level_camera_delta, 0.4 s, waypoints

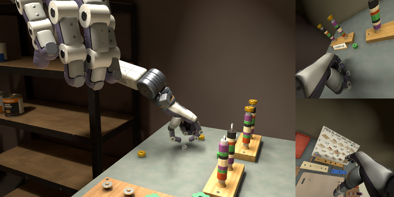R -73 32 257, 0 100 0, 69 0 -72, 96, tips 15 -12 123, 21 106 124, 4 106 125, -13 107 122, -28 104 102. L 118 366 835, 0 100 -1, -99 0 -16, 13, tips 18 -27 106, 17 -67 108, 7 -43 74, -10 -40 66, -22 -39 59. Camera 387, 0 25 97, 100 0 0

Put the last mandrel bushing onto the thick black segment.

R500500500 L500527499500500500501t499500500i500500500m500499499r500500500l500500500
